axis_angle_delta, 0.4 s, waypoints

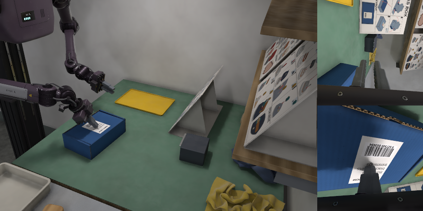R 431 -30 95, 35 38 -86, -34 91 26, 0. L 373 205 161, 97 -6 -25, 25 -2 97, 14. Base. Camera 1123 -863 823, -35 79 -50, 90 42 4

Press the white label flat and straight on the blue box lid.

right position: 0.0 0.1 0.8; rotation: -0.32 0.93 0.16 0.3
left position: 0.3 0.1 -0.2; rotation: 0.06 0.93 0.37 0.2
base: 0.0 0.0 0.0
